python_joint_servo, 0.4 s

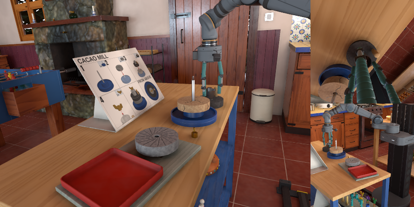R joints 59 -22 58 60 -21 74 -42, 521 -433 65, -1 0 -100, -28 -96 0, 70. Torso joints 717. Camera 320 511 334, 43 -85 -32, -90 -43 -7
arm.servo_j([1.037, -0.378, 1.011, 1.042, -0.365, 1.286, -0.732])
arm.gripper.move(0.070)
torso.move(0.717)

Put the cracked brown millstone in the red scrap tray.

arm.servo_j([0.996, -0.329, 0.901, 0.992, -0.436, 1.485, -0.812])
arm.gripper.move(0.114)
